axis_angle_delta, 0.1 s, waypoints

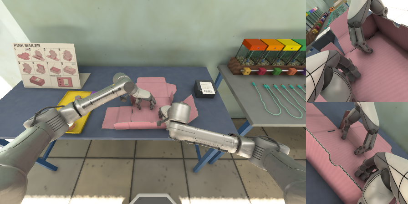R 528 -62 20, -4 -1 -100, 96 28 -4, 73, tips 11 5 134, 24 95 135, 6 95 135, -11 97 131. L 634 46 19, 1 -1 -100, -9 100 -1, 53, tips 13 -16 134, 25 -85 136, 6 -85 135, -11 -86 131. Base. Head 0 48. Camera 129 0 631, 67 0 -74, 0 -100 0

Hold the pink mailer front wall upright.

right position: -0.1 0.0 -0.9; rotation: -0.35 0.93 0.01 1.7; gripper: 7.4; thumb: 0.0 0.1 0.0; index: 0.1 0.3 0.0; middle: 0.0 0.3 0.1; ring: 0.0 0.0 0.0
left position: -0.2 0.2 -0.8; rotation: 0.74 0.60 -0.30 0.3; gripper: 5.6; thumb: 0.0 0.3 0.0; index: 0.0 -0.1 0.0; middle: 0.0 0.0 0.0; ring: 0.0 0.0 0.0
base: 0.0 0.1 0.0
head: 0.2 0.0
